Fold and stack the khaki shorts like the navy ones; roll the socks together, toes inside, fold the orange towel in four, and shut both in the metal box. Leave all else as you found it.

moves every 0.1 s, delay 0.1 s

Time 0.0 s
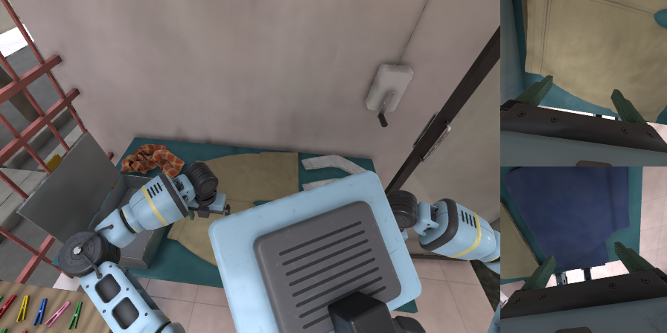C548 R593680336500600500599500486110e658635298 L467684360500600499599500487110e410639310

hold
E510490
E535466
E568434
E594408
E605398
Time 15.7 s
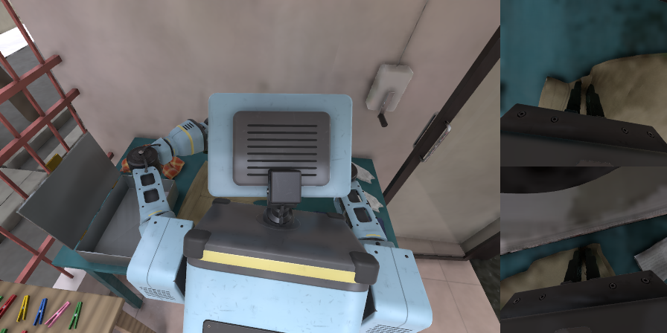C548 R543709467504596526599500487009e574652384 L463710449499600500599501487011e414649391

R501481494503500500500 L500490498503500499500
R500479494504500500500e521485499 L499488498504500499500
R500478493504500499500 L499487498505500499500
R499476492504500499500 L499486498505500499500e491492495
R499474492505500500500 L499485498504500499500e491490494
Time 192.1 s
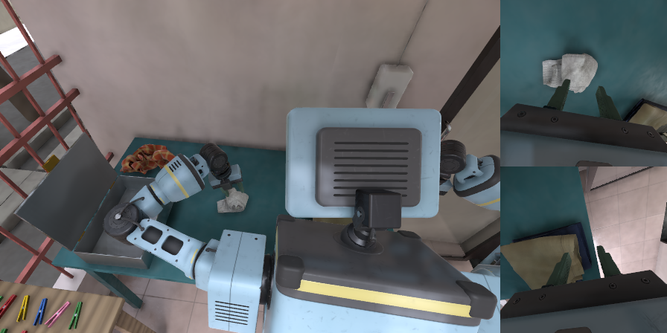C548 R633668370500600500599500487049e691642329 L487692395526596505596473512049e418653340

L514506499498504515503
L511506499499504515500
L508507499499504515503
L504507500499504515500
L502506500499504513500e517499519
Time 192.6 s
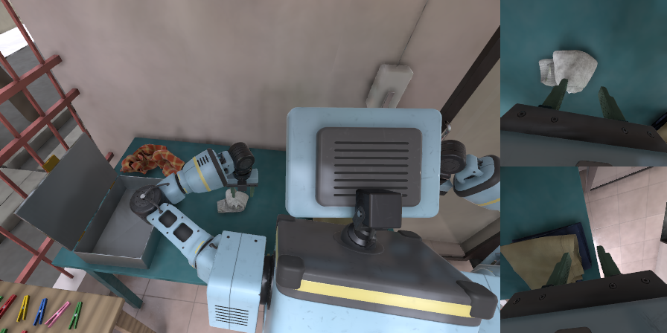C548 R633668370500600500599500487049e691642329 L494695394498600501600502504058e429655357

L500508500499502508500e509498510
L499510500500501504500
L498511500500500502500
L498512500500500502500
L499513500500500502500
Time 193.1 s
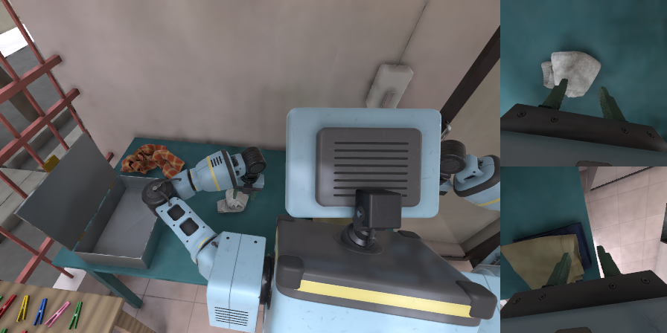C548 R633668370500600500599500487049e691642329 L494700394484599500599516501058e434656363

L499513500500500502500
L499512500
L499511500500500501497
L499510500500500502500
L499509500
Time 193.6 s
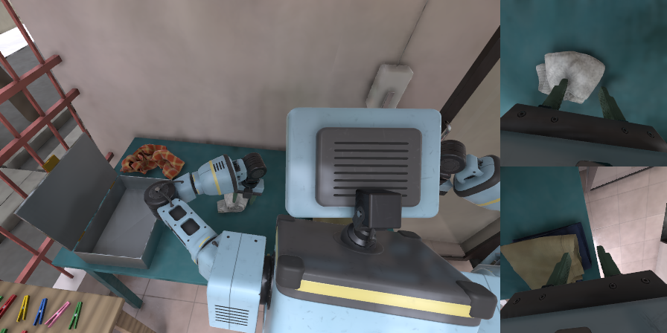C548 R633668370500600500599500487049e691642329 L493706394481598500598519501056e434659363

hold
hold
hold
hold
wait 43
L498503500500500501493
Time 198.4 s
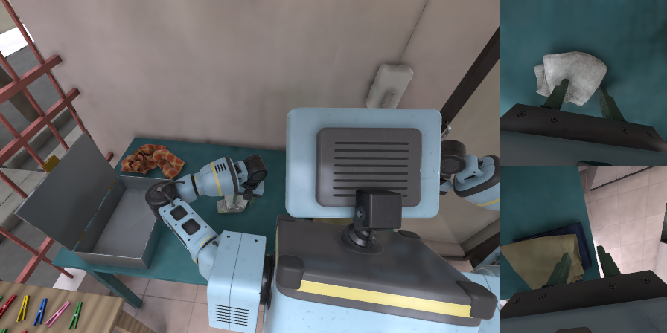C548 R633668370500600500599500487049e691642329 L493708394479598500598521501056e435660363

L496503500500500502486
L496502500500500503500e500495501
L496502500500500504490e502494503
L496502500499500504490e502494503
L496503500499500505492e503495504
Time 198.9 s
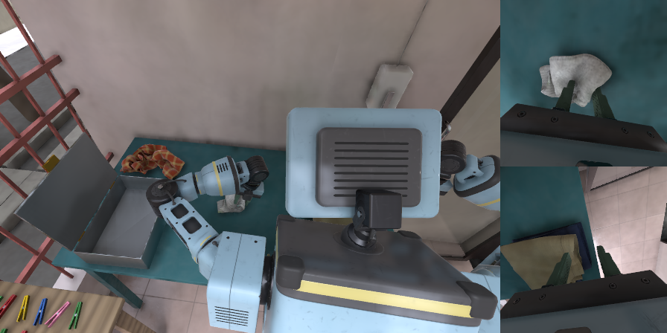C548 R633668370500600500599500487049e691642329 L491708394472596501596528501033e436658364

L496502500500500506500e505495505
L496502500500500506492e505496505
L496502500500500505500e504495504
L495502500500500502490e500495500
L495502500500500501490e497494498
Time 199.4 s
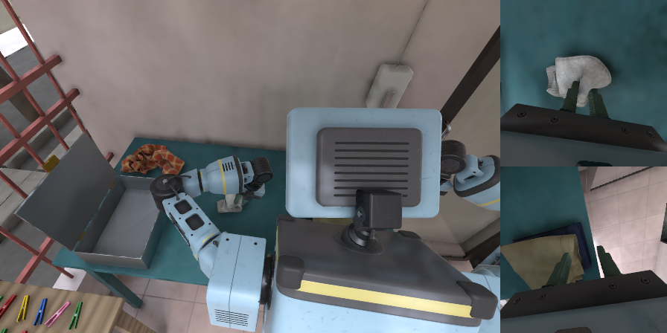C548 R633668370500600500599500487049e691642329 L489708395463593501593537501014e438655367

L495502499e497494498
L496502500499500500495e496493498
L497502500499500499495e497493498
L498502500e498497498
L498502499500499500500
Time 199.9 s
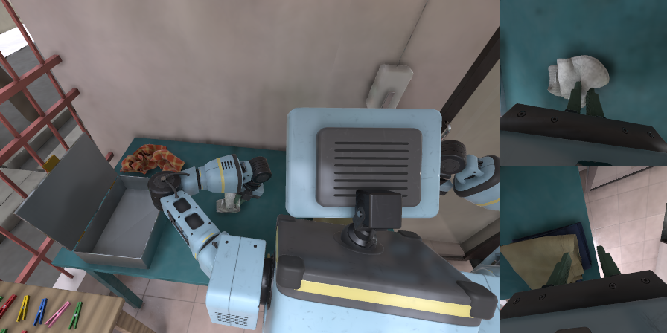C548 R633668370500600500599500487049e691642329 L488707394463593500593537500010e437651366

hold
L499503500
L499503500499500500495
hold
L499502500500500500495
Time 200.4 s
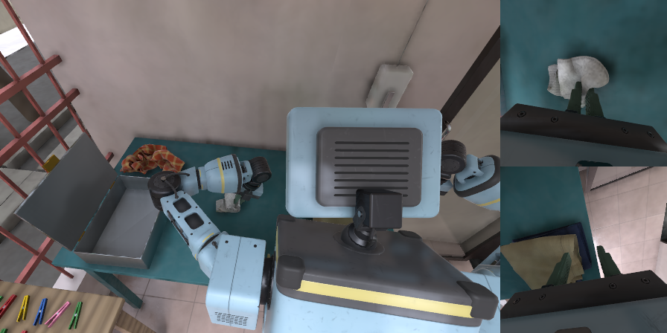C548 R633668370500600500599500487049e691642329 L488707394462593500593538501009e437651366

L499502500500500500495
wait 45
L499499499500499494500
L499496499500499488500
L499494500499499486500
L500493500499499486500
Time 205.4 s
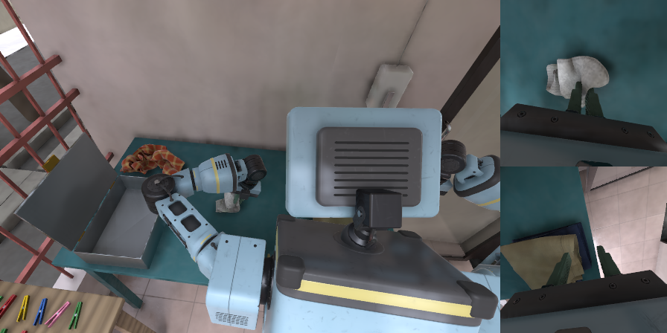C548 R633668370500600500599500487049e691642329 L488706394473596500596527502009e434651363

L500493500500498486500
L500493500501498486500
L500494500501499486500
L500494500500499486500
L500494500500499486500
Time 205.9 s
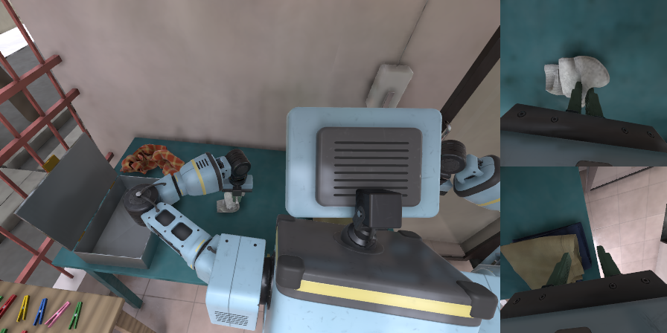C548 R633668370500600500599500487049e691642329 L488703394499600501600501504008e425650353

L500495500500499486500
L500495500501499486500
L500495500501498485500
L499496500500498485500
L497496500500499485500
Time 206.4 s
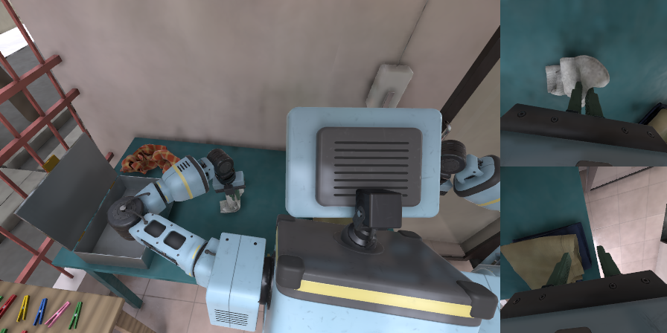C548 R633668370500600500599500487049e691642329 L488700394525597502596475507008e419650341

L497495500501499485500
L497496499501499485500
L497496499501499486500
L496497500501498487500
L495498500501498487500
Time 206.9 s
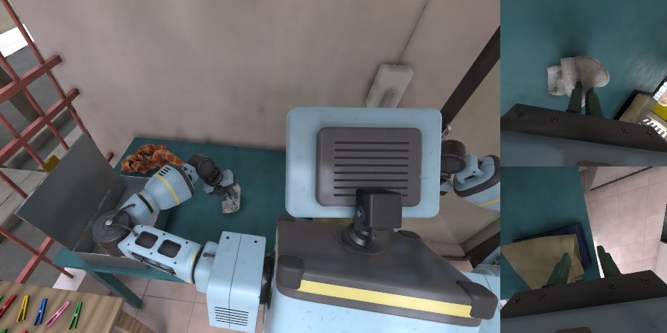C548 R633668370500600500599500487049e691642329 L486697394550586505586450508008e414649330

L495499500501499487500
L495499500501499488500
L495500499501499488500
L495500499501499488500
L494501499501499488500
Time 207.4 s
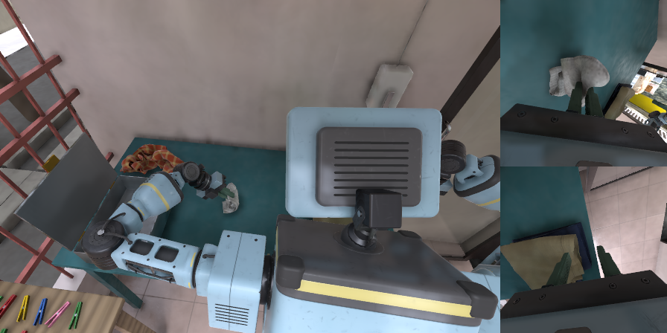C548 R633668370500600500599500487049e691642329 L483697394569572508572431509008e412648321

L493501499501499489500
L492501499501499490500
L493501498501499492500
L493501499501499494500
L493502499501499496500
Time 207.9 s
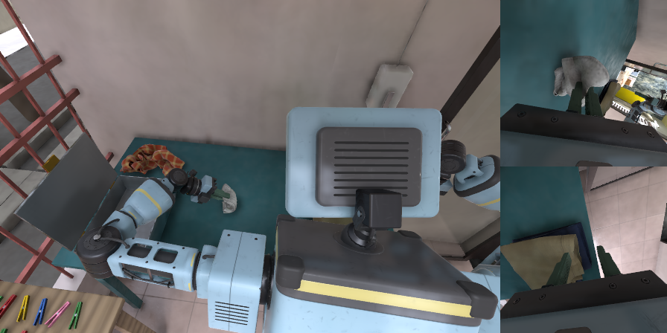C548 R633668370500600500599500487049e691642329 L479697393580558512558419508008e411647316

L493503499500499497500
L492504499500499498500
L492505498e499503496
L492506498500499499500
L493505499
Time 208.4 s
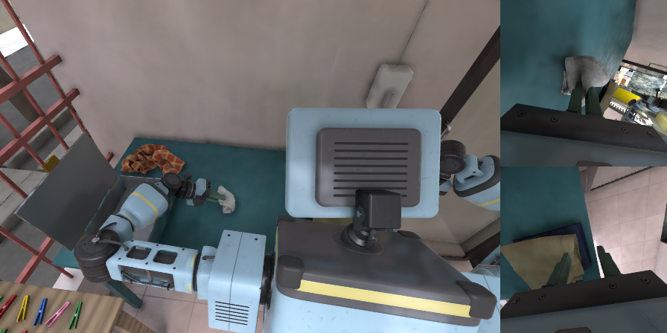C548 R633668370500600500599500487049e691642329 L475700392582555513555417509008e411647314

L495503500500500499500
hold
hold
hold
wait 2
E512499
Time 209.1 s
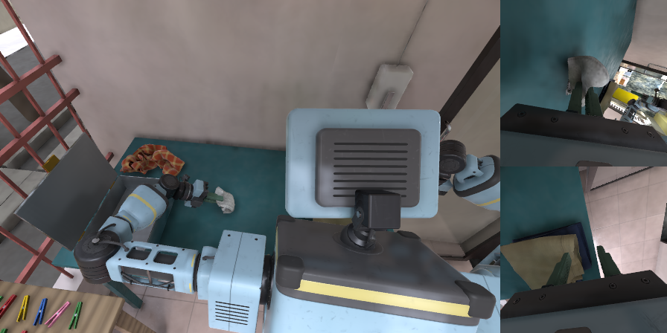C548 R633668370500600500599500487049e691642329 L473701392583554514554416509008e411648314

E537497
E571493
E602490
E621488
E624488
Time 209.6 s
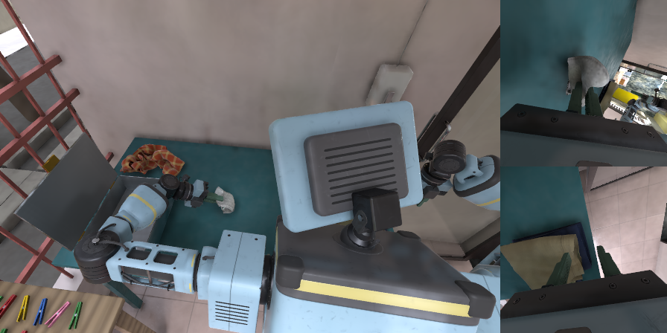C548 R633668370500600500599500487049e691642329 L473701392583554514554416509008e411648314

E609489
E579492
hold
hold
hold
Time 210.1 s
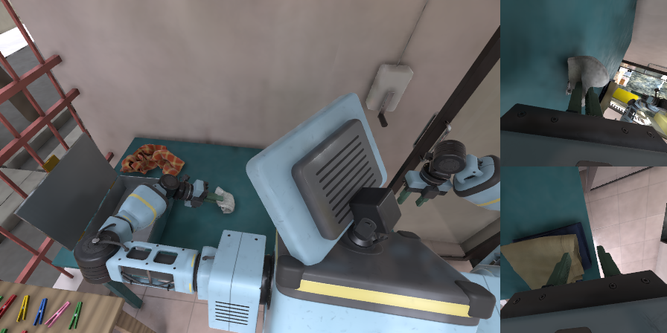C548 R633668370500600500599500487049e691642329 L473701392583554514554416509008e411648314

hold
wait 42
L500500500500500500510
hold
hold
hold
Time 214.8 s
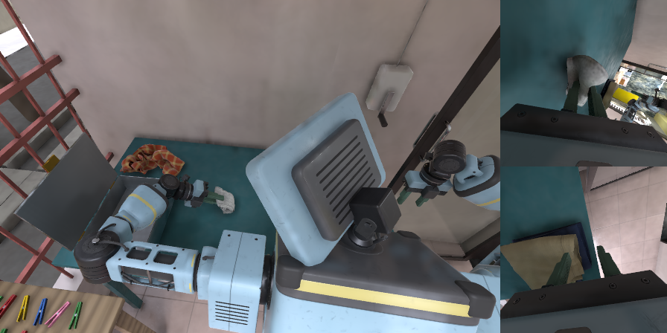C548 R633668370500600500599500487049e691642329 L473701392583554514554416509018e411648314

L499501500500500500504
L499501501
L498500501
L497499502
L495498504
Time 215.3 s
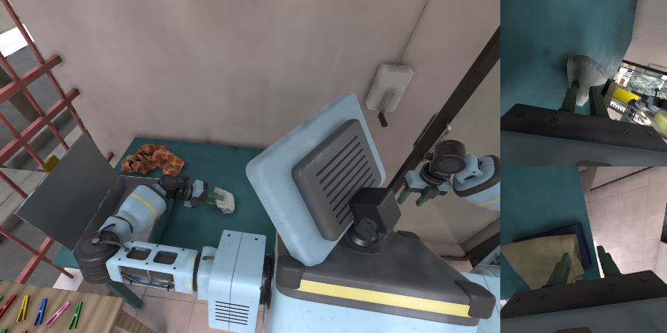C548 R633668370500600500599500487049e691642329 L473701392583554514554416509022e411648313

L493496506501500501500
L491494507501500501503
L492493507501500501500
L493493506502500502500
L495493503502500503500
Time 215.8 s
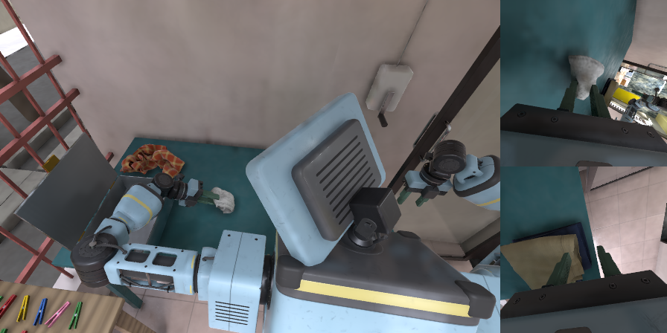C548 R633668370500600500599500487049e691642329 L468698391582556514555417509025e411647311

L498493502503500504506
L499492501505500506500
L499492501506500508504
L499492500507500509500
L499492500508500510505
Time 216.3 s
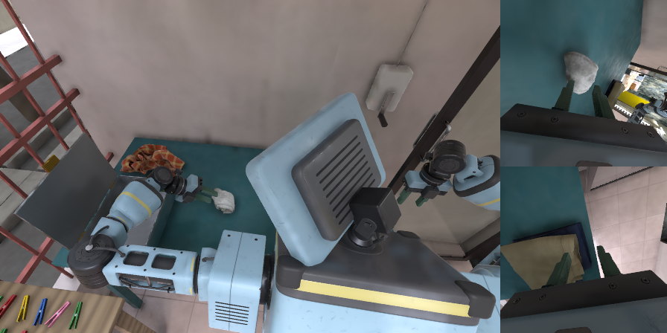C548 R633668370500600500599500487049e691642329 L466694391574566512565425511035e411646310

L499493501508500510500
L499493500508500510506
L500494499508500510500
L501495499507500510508
L502496499507500510500
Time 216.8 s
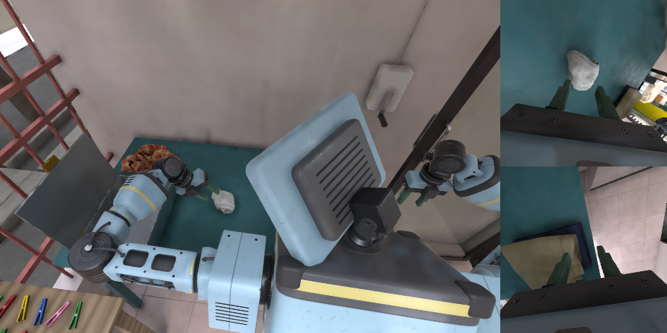C548 R633668370500600500599500487049e691642329 L466690391556582510581443513046e411645312

L502496498507501510509
L502496497508501510500
L503496497508501510511
L504497496508501510500
L505497496508501510511
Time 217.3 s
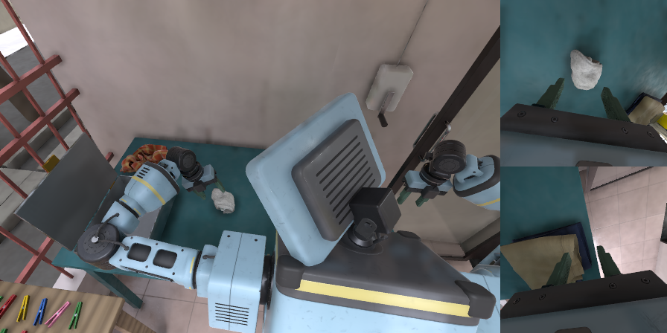C548 R633668370500600500599500487049e691642329 L467688391536593506592464514074e412647321

L505497496508501510500e521501512
L505498495508502510500e522500512
L504499496506501507500e516500508
Le507499504
hold
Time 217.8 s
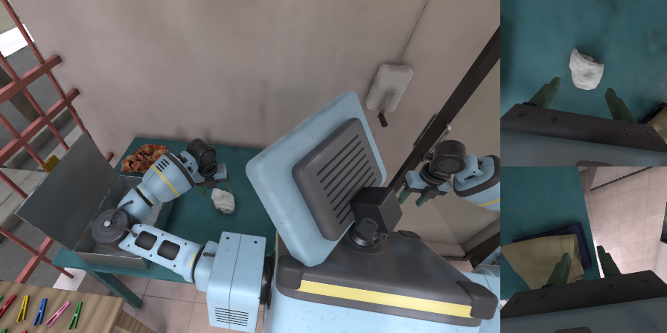C548 R633668370500600500599500487049e691642329 L471687391514599502598486513085e415648332

hold
L502505500500499501504
L504510500501499502509
L506512500502499503500
L507513499503498503506
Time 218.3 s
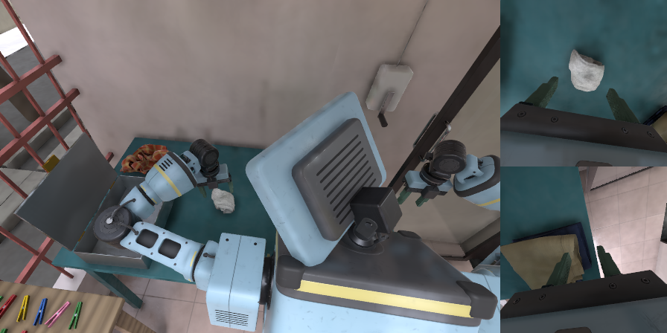C548 R633668370500600500599500487049e691642329 L471689392512599502598488514094e415648334

L508514499503497504500
L507515499503497504506
L506516500503498504500
L504515500503498504500
L502516500
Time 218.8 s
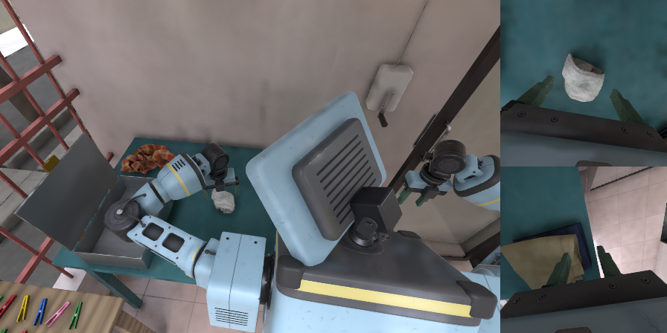C548 R633668370500600500599500487049e691642329 L474697394503600500598497518106e418651340

L500515501
L499514501
L500514500
L500513499
L500512500
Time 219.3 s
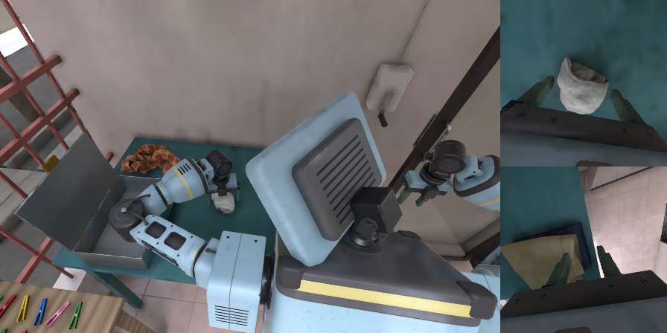C548 R633668370500600500599500487049e691642329 L474705395500600500598500519106e419653341

L500511500
L500509500
L500506500
hold
hold
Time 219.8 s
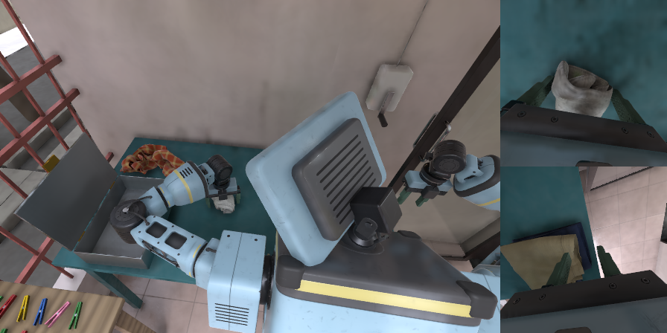C548 R633668370500600500599500487049e691642329 L474710395500600500598500519106e419654341

L500499500500500500488
hold
hold
hold
L500500500501500500489
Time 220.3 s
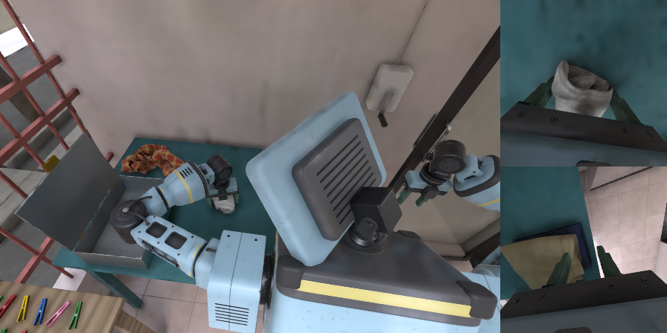C548 R633668370500600500599500487049e691642329 L474710395500600500598500519094e419654341

hold
hold
hold
L500500500499500500490
L500500500499500500490
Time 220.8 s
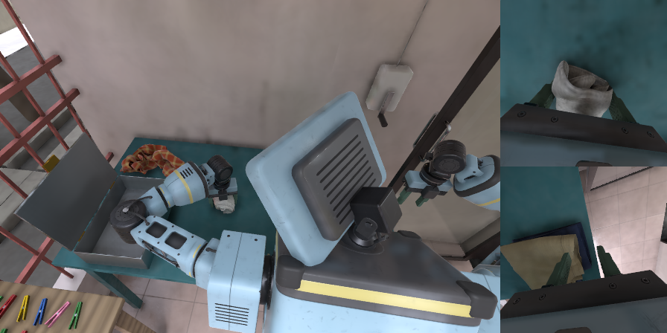C548 R633668370500600500599500487049e691642329 L474710395500600500598500519076e419654341

L500500500500500500497
hold
hold
hold
L500500500500500500490
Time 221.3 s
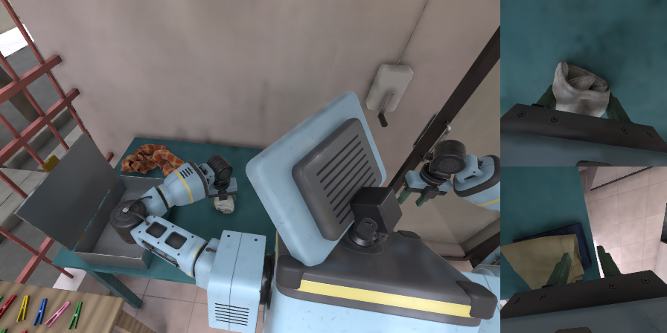C548 R633668370500600500599500487049e691642329 L474710395500600500598500519070e419654341

hold
L500500500500500500497
hold
L500500500500500500490
hold
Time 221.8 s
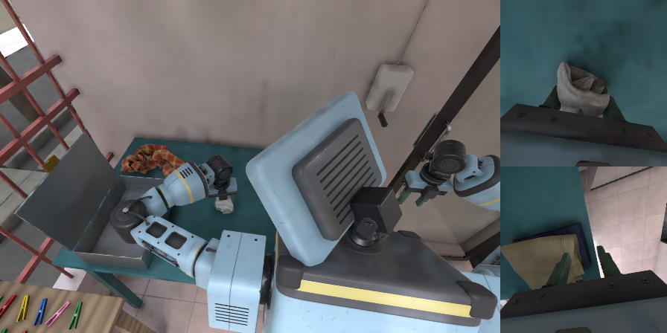C548 R633668370500600500599500487049e691642329 L474710395500600500598500519051e419654341

hold
hold
L500500500500500500490
hold
L500500500500500500497
hold
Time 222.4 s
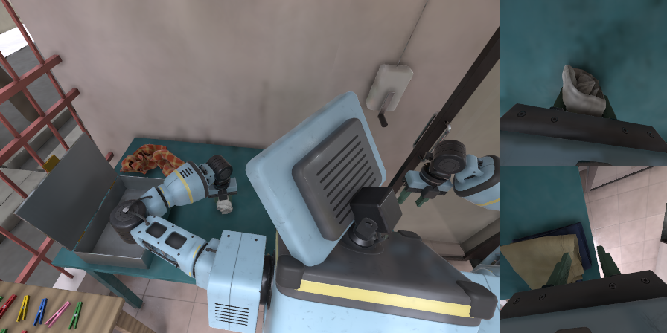C548 R633668370500600500599500487049e691642329 L474710395500600500598500519038e419654341

hold
hold
L500500500500500500490
hold
L500500500500500500497
hold
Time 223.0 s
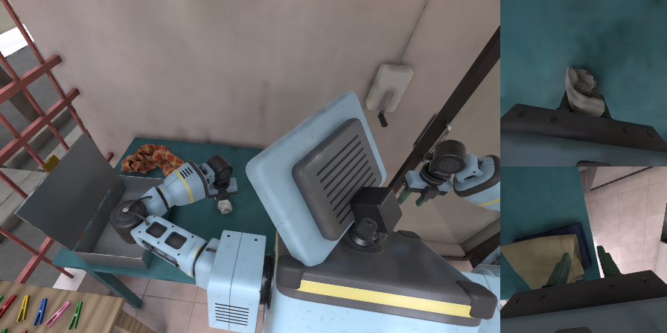C548 R633668370500600500599500487049e691642329 L474710395500600500598500519026e419654341

hold
hold
L500500500500500500496
hold
L500500500500500500496
hold
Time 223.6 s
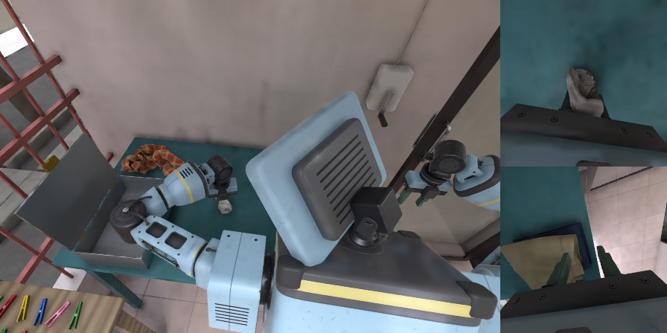C548 R633668370500600500599500487049e691642329 L474710395500600500598500519021e419654341

L500501500500500500496
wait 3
L500500500500500500496
hold
L500500501500500500505
hold
hold
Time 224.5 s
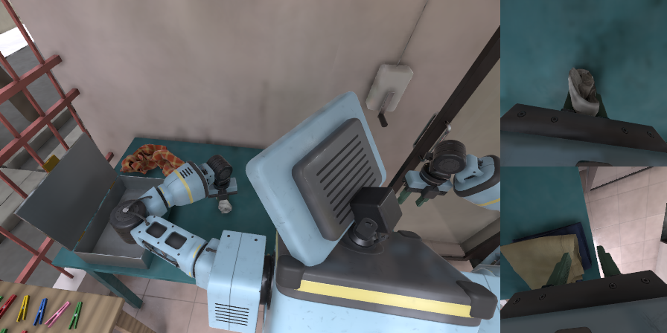C548 R633668370500600500599500487049e691642329 L474710395500600500598500519017e419654341

hold
L500493500
L500486500500501500500
L499481500
L498479500500502501500
L498476501
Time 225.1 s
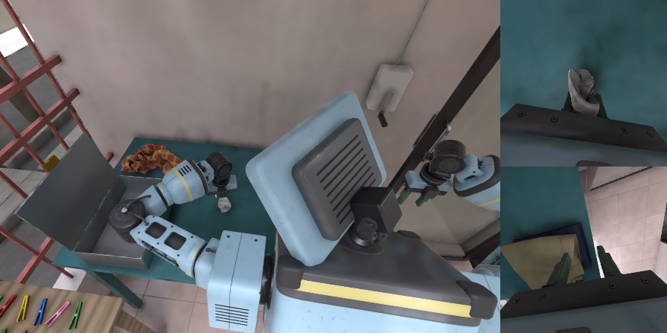C548 R633668370500600500599500487049e691642329 L474705395501600500598499519017e419653341

L498476501500502500500
L497475502500502500500
L496475503500502500500
L494476505500503500500
L490478509500504500500
